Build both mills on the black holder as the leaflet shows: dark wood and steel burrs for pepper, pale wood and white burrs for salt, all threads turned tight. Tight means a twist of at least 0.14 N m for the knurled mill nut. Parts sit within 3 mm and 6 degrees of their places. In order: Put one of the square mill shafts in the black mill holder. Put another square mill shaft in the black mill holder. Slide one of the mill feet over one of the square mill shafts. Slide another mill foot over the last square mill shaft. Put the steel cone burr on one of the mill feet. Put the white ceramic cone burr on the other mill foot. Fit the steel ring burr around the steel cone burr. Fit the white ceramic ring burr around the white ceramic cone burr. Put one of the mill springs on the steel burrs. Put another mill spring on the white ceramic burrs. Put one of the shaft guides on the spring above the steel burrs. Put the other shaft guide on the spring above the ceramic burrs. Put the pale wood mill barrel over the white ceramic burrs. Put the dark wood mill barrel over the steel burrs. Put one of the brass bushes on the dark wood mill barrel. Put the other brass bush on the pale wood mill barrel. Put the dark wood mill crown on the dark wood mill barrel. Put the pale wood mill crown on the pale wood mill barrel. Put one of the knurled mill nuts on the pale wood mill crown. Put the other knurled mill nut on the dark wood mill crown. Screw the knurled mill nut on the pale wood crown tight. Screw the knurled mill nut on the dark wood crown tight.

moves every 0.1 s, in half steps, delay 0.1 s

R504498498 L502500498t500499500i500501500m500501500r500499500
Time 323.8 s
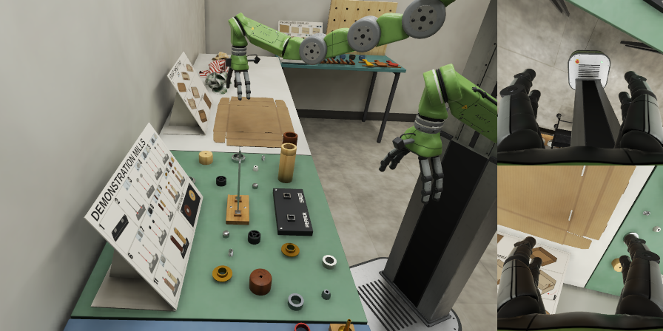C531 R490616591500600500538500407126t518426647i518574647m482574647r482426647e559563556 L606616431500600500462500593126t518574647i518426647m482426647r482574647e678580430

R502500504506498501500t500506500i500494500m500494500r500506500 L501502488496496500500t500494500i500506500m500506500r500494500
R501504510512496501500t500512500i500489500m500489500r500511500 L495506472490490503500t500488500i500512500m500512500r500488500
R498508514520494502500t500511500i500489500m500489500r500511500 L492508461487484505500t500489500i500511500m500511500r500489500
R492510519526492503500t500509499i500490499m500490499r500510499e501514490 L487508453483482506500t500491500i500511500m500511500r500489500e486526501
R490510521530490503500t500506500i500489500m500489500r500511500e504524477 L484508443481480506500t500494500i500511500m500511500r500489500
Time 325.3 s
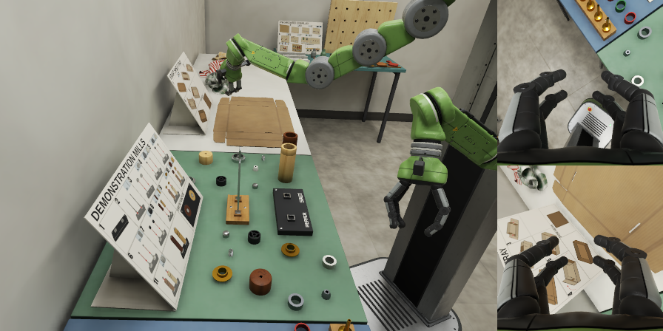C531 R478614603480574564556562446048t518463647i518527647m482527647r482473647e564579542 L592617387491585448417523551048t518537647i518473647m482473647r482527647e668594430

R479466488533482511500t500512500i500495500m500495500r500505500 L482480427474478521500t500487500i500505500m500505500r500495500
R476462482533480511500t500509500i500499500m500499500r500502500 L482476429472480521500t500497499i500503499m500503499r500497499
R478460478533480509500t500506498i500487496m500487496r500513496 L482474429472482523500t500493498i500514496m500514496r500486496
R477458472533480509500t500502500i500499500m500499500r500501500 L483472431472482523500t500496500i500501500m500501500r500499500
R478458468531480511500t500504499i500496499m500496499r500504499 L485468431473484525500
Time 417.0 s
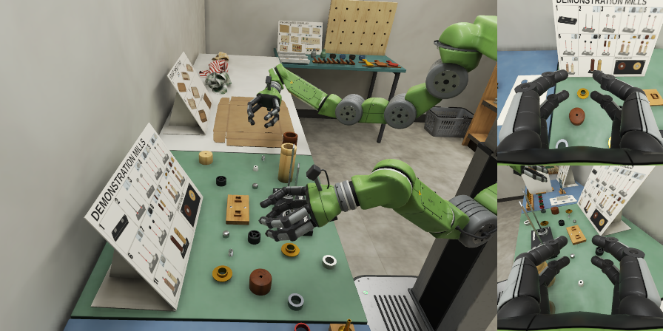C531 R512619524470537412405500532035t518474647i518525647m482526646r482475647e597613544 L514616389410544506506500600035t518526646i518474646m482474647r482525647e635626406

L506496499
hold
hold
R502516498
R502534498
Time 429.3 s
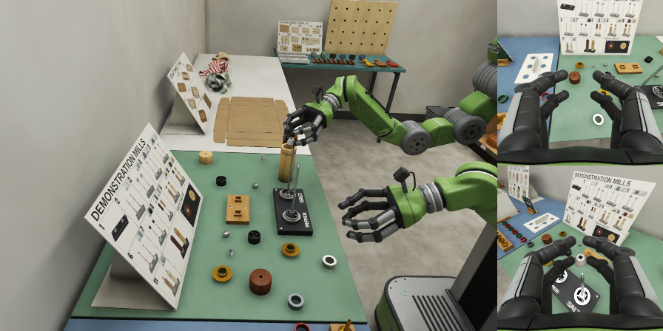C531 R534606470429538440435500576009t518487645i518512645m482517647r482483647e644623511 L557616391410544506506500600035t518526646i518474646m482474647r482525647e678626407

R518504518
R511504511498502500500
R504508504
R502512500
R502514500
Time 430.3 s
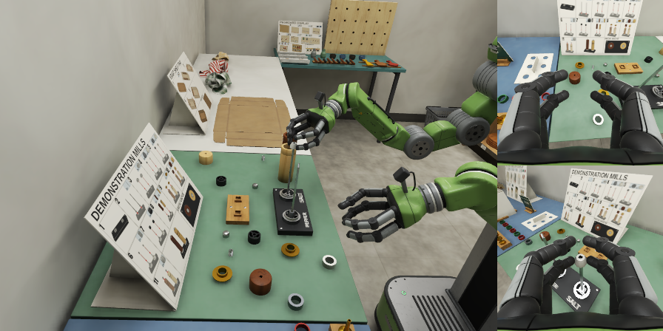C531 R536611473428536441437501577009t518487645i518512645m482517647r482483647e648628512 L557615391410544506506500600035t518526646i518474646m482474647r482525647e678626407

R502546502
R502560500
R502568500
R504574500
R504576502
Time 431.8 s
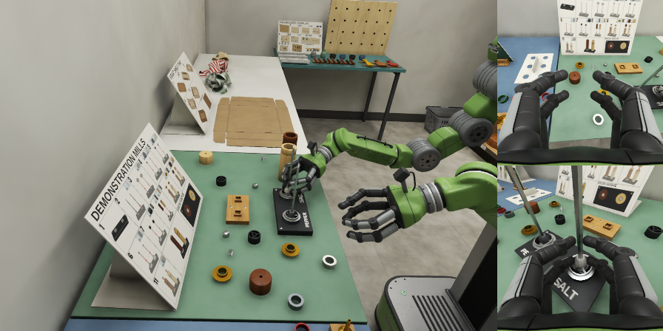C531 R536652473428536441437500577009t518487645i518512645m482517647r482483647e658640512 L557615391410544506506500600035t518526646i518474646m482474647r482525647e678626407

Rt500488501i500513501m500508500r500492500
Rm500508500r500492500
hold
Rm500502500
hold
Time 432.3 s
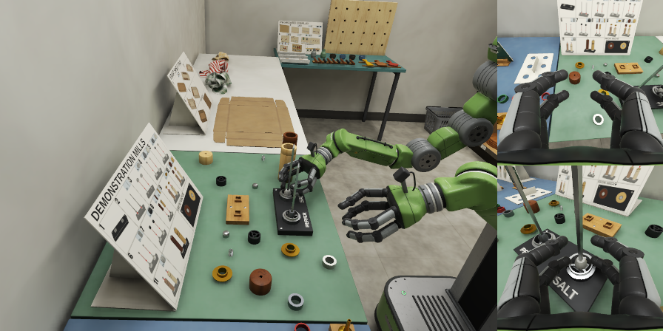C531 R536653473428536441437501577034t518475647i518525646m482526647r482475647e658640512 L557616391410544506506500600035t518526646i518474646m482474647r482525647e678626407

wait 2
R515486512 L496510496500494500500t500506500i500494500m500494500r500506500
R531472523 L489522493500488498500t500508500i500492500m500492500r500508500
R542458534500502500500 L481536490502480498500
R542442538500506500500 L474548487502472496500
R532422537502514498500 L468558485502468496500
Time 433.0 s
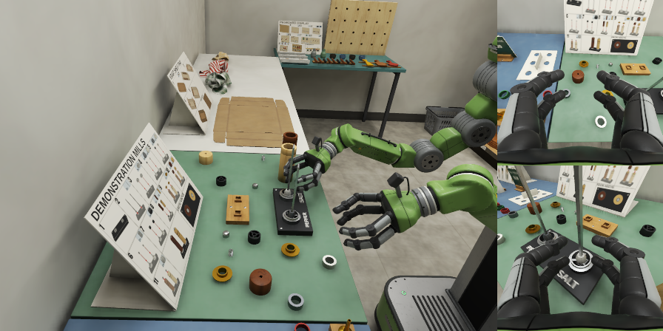C531 R541648477427536441437500578035t518474647i518525646m482526647r482474647e663641514 L554620389411545499498499600049t518533646i518468646m482468647r482532647e677627408

R520406536502522498500 L466562484500466496500
R515406549502528496500 L466562482500464496500
R517418567502530496500 L466562482502464496500
R519442586502530496500 L466562482502464496500
R521464600502530496500e508500515 L466562482502464496500e472498505
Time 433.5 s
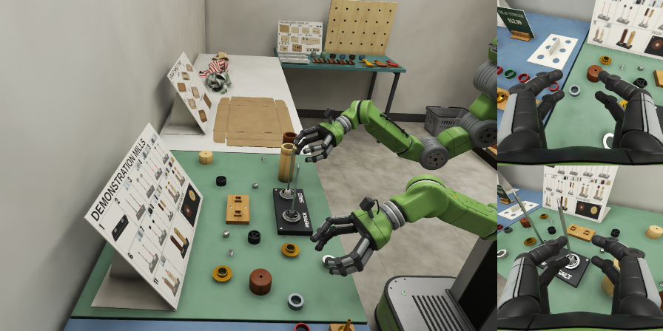C531 R547627490418538457454501589035t518474647i518525646m482526647r482474647e667639514 L545636383417549473469499595051t518533646i518466646m482467647r482533647e671628410

R521476606502530496500 L466556484500466496500
R521478606502528496500 L470552487499470494500
R521476602502528496500 L477538488500476496500
R520476594504526496500 L487528491500484498500
R518474573504520498500 L495512494
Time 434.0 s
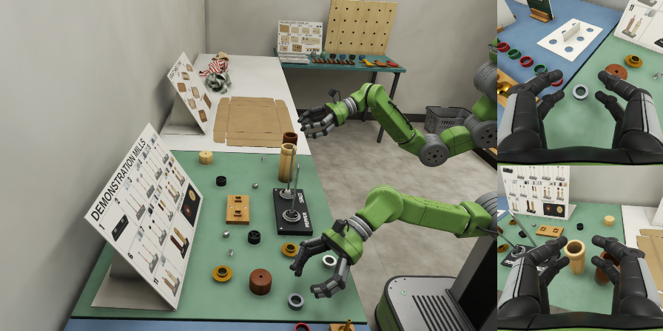C531 R552620517412542479478501598035t518474647i518525646m482526647r482474647e669638519 L537651378430553452444500583051t518533646i518466646m482467647r482533647e658626412

R513478549502514498500
R507486523
hold
R502498500500502500500
hold
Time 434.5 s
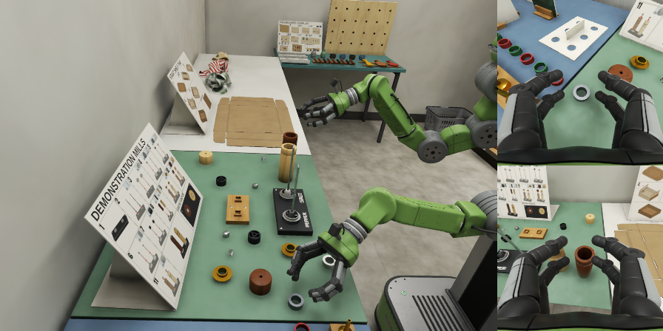C531 R554615529411544489488500599035t518474647i518525646m482526647r482474647e669636521 L536652378431553450441500581051t518533646i518466646m482467647r482533647e657626412

hold
hold
hold
L494510499
L486522498502498500500
R500500500 L483528496
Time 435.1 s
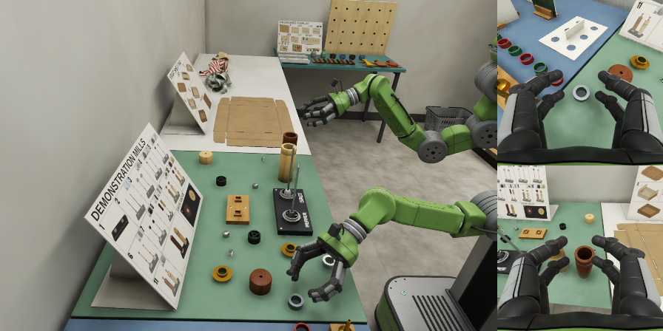C531 R554615529411544490489500599035t518474647i518525646m482526647r482474647e669636521 L536653378431553450441500581051t518533646i518466646m482467647r482533647e656626412

L487528493t500498500i500502500m500503500r500497500
L489526491t500492500i500508500m500509500r500491500
L491522491t500488500i500512500m500512500r500488500
L497512494t500492500i500508500m500507499r500496499
Lt500497499i500505499m500506498r500494498
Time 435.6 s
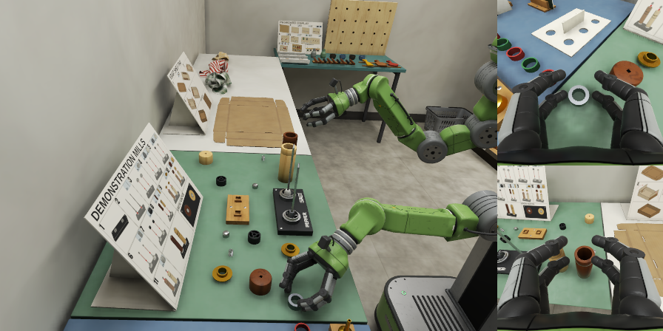C531 R554616529411544490489500599035t518474647i518525646m482526647r482474647e669636521 L532661376432553450440500580037t518526646i518473646m482474647r482526647e652626412

L502500500t500496498i500507498m500509497r500491497
Lt500497499r500490498
Lt500497499i500505499m500509498r500490498
Lt500498500
hold
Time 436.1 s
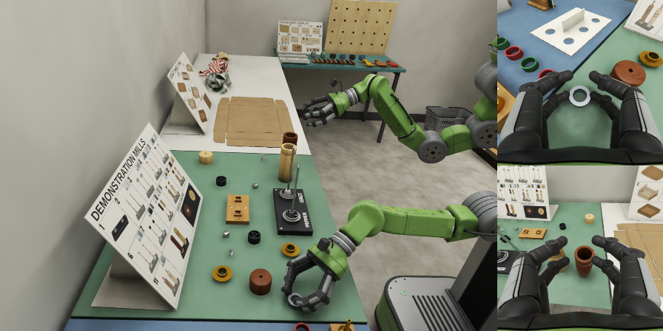C531 R554616529411544490489500599035t518474647i518525646m482526647r482474647e669636521 L531661376432553450441500580021t518519645i518483645m482476646r482523646e652626412

hold
L502482504500502500500
L501462514500506500500
L502440536500512502500
L502430556500518500500
L501426568500522500500
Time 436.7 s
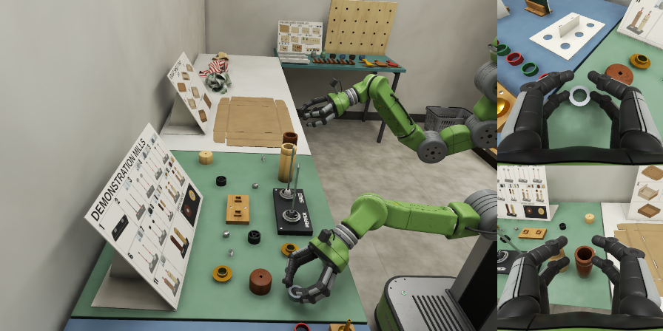C531 R554616529411544490489500599035t518474647i518525646m482526647r482474647e669636521 L531655379430553453444500583019t518518645i518483644m482476646r482523646e653625412

L500424572500524500500
L500422572500526500500
L500422574500526500500
L500420574500526500500
L500422574500526500500
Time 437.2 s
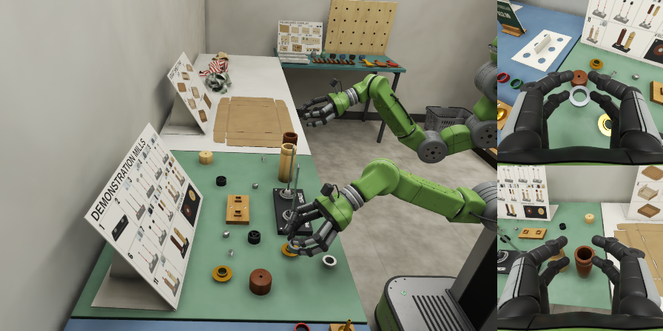C531 R554616529411544490489500599035t518474647i518525646m482526647r482474647e669636521 L531635398421553469463500593019t518518645i518483644m482476646r482523646e656621416

L498420573500526500500
L500422572502526500500
L500424572502526500500
L500424572500524500500
L500426576500526500500
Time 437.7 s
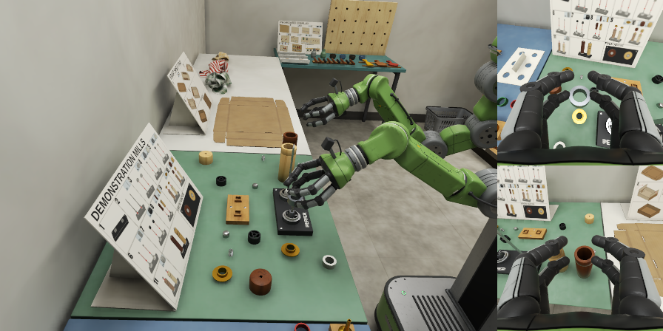C531 R554616529411544490489500599035t518474647i518525646m482526647r482474647e669636521 L530616418416553488486500599019t518518645i518483644m482476646r482523646e653613419

L500432576500526500500
L501456580502526500500
L501482582502526500500
L501502566500522500500
L501510544500514500500
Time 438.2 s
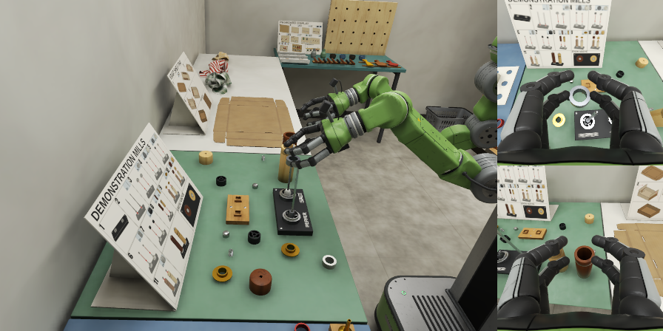C531 R554616529411544490489500599035t518474647i518525646m482526647r482474647e669636521 L530602440416553507509500600019t518518645i518483644m482476646r482523646e650606424

L502510522
L503502506
hold
hold
hold
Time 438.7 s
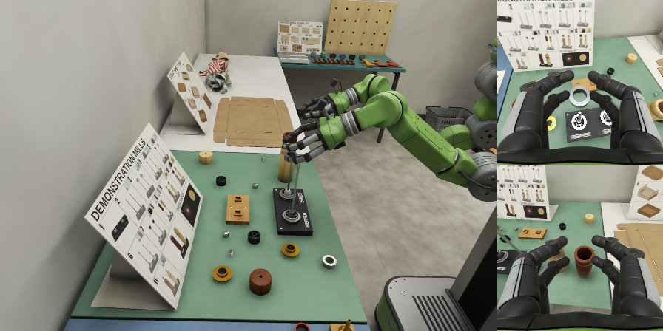C531 R554616529411544490489500599035t518474647i518525646m482526647r482474647e669636521 L529604447416553512515500599019t518518645i518483644m482476646r482523646e649606425

hold
L502496496
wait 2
L504498500
hold
L506498499
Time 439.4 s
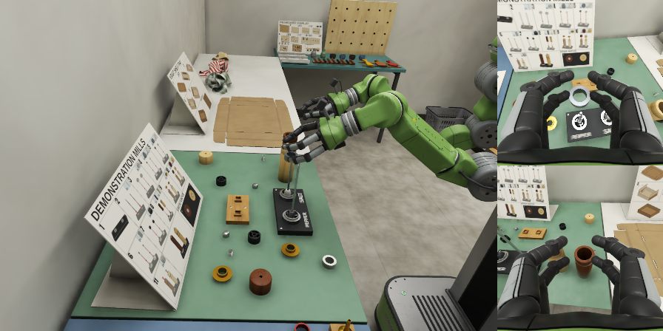C531 R554616529411544490489500599035t518474647i518525646m482526647r482474647e669636521 L529604446416553512515500599019t518518645i518483644m482476646r482523646e649606425

L522502498
L536510498
L534536498
Re498498500 L520558498e524544497
L508574499
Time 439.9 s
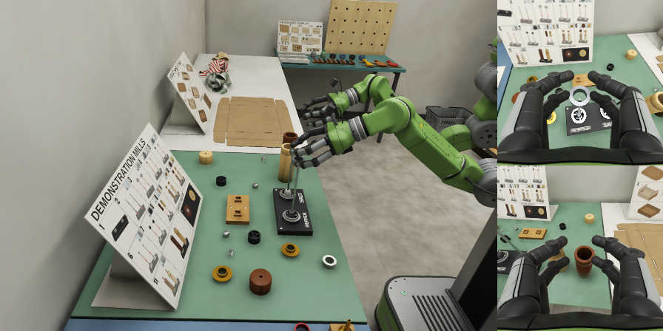C531 R554615529411544490489500599035t518474647i518525646m482526647r482474647e669636521 L535609446416553513515500599019t518518645i518483644m482476646r482523646e654610424

L502578500
L502580500
L502578498498500502500
L504578498
L504578500
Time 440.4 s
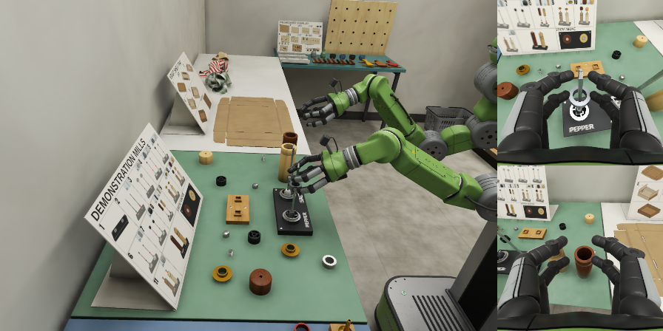C531 R554616529411544490489500599035t518474647i518525646m482526647r482474647e669636521 L535630446416553512515501599019t518518645i518483644m482476646r482523646e659620423

L502574500
L502570500
L502550498
L504532500
L504520500
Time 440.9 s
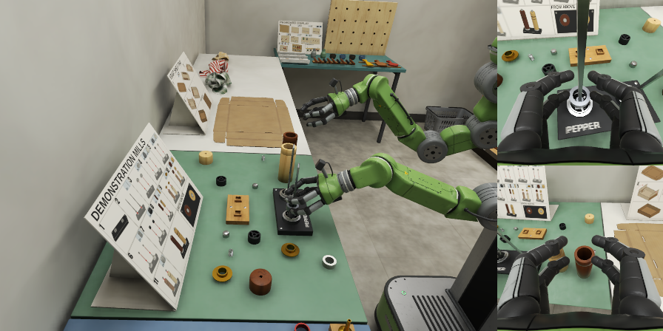C531 R554616529411544490489500599035t518474647i518525646m482526647r482474647e669636521 L535647446416553512515501599019t518518645i518483644m482476646r482523646e662627423

L504520500
L502516498
L502514498
L502508498t500504501i500496501m500505499r500495499
L502502500t500510501i500489502m500496500r500504500
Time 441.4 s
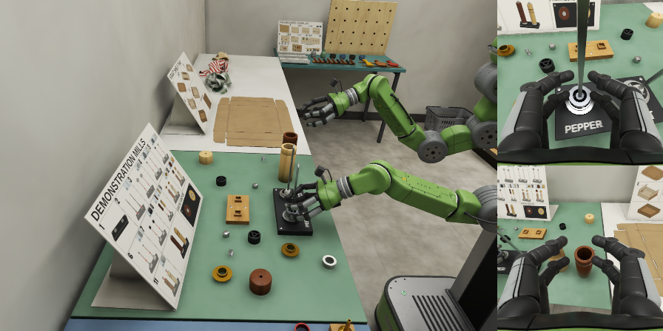C531 R554616529411544490489500599035t518474647i518525646m482526647r482474647e669636521 L535652446416553512515501599019t518518645i518483644m482476646r482523646e663629423

Lt500514501i500484502m500491500r500509500
Lt500511501i500487501m500490500r500510500
Lr500507500
Lm500497500
Lr500501500
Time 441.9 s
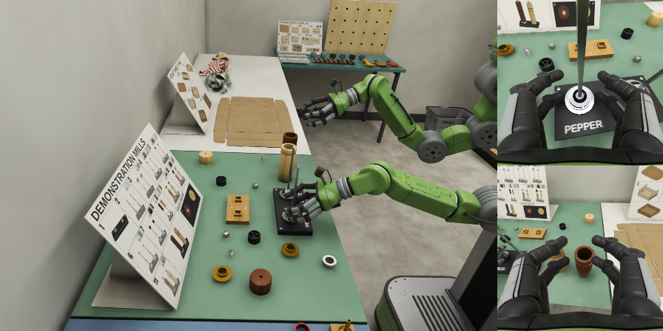C531 R554616529411544490489500599035t518474647i518525646m482526647r482474647e669636521 L535652446416553512515501599050t518533647i518467646m482466646r482534646e663629423

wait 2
Lt500494500i500505500m500505500r500495500
Lt500489500i500511500m500511500r500489500
Lt500488500i500512500m500512500r500488500
Lt500498500i500503500m500502500r500497500
Lt500495498i500507498m500507498r500493498
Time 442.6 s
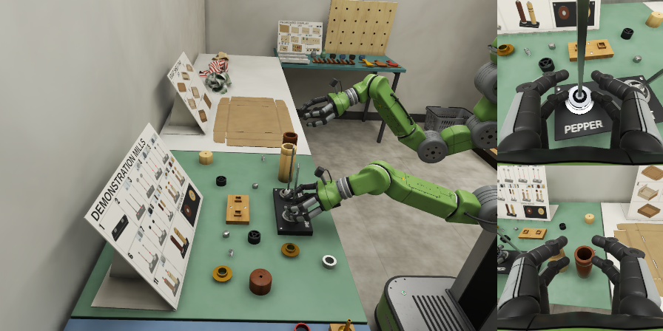C531 R554616529411544490489500599035t518474647i518525646m482526647r482474647e669636521 L535652446416553512515501599030t518522647i518477646m482475647r482525647e663629423

Lt500495498i500507498m500508498r500492498
Li500507498m500509498r500491498
Lr500492498
Lt500499500
hold
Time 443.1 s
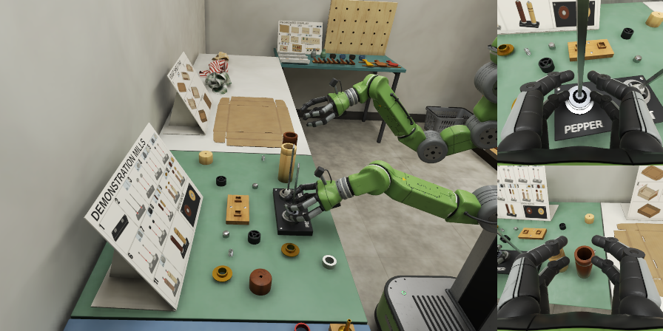C531 R554616529411544490489500599035t518474647i518525646m482526647r482474647e669636521 L535652446416553512515501599018t518518645i518484644m482476646r482524646e663629423

hold
hold
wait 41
L502496500502500496500
L502496498501500494500
L500496498499500492500
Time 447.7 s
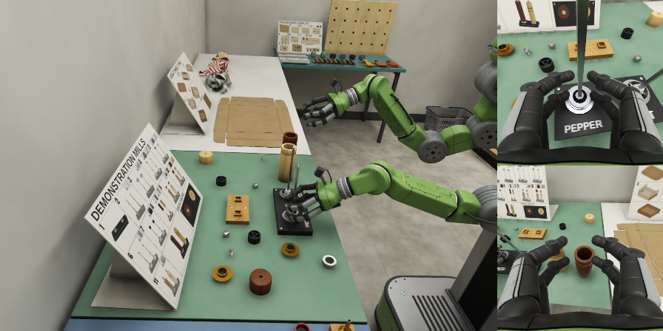C531 R554616529411544490489500599035t518474647i518525646m482526647r482474647e669636521 L535652446416554512515500599017t518517645i518484644m482476646r482524646e663629423

L500498500499500492500
L500498500501500490500
L500500498501500492500
L500498498501500494500
L502500498500500496500t500501500i500499500m500506498r500494498
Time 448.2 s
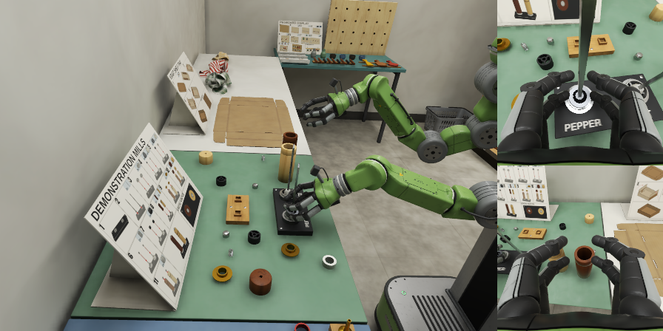C531 R554616529411544490489500599035t518474647i518525646m482526647r482474647e669636521 L535652446421560512515499599017t518517645i518484644m482476646r482524646e660626423

L502498500500500498500t500507501i500492501m500500499r500500499
L502498500t500514501i500485502m500493500r500507500
Lt500514501i500484502m500491500r500510500
Lm500491501
Lm500495501
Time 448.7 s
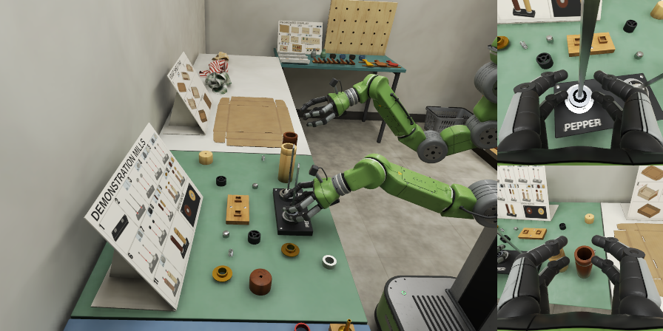C531 R554616529411544490489500599035t518474647i518525646m482526647r482474647e669636521 L535652446422561512515499599042t518530646i518471646m482471646r482529646e659625423

hold
hold
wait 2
L516490496
L531480493
L547470489500502500500
